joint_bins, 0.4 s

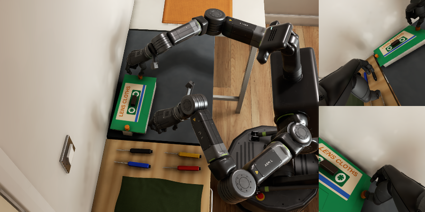R joints 108 24 -77 73 56 -74 49, 732 -109 74, 10 1 -99, 99 1 10, 17, tips 15 25 124, 15 69 126, 7 44 74, -10 40 66, -21 39 59. L joints 127 49 -85 109 76 -86 60, 565 196 138, 0 0 -100, -100 -1 0, 56, tips 15 -11 124, 24 -82 125, 6 -82 125, -10 -40 66, -21 -39 60. Torso joints 102. Base. Camera 463 919 1399, 9 -54 -84, -99 -11 -4

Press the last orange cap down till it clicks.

131 128 130 129 129 125 128 46 128 128 128 128 128 128 128 128 128 128 128 128 128 128 128 128 128 128 128 128 128 128 149 128 128 128 128 128 128 128 128 128 128 128 128 128 128 128 128 128 128 128
